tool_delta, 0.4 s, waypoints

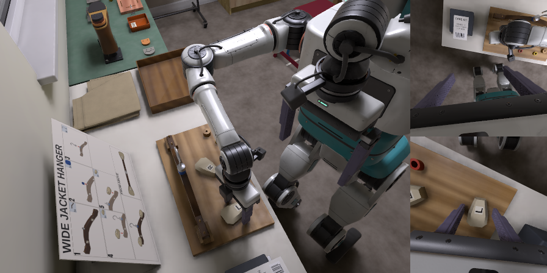R 20 786 365, 0 100 0, 56 0 -83, 72. L 165 460 319, 0 100 0, -61 0 79, 128. Base. Camera 820, -7 77 63, 100 9 0

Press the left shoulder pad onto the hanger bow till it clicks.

R500500507500500500460 L500500500 B500500500
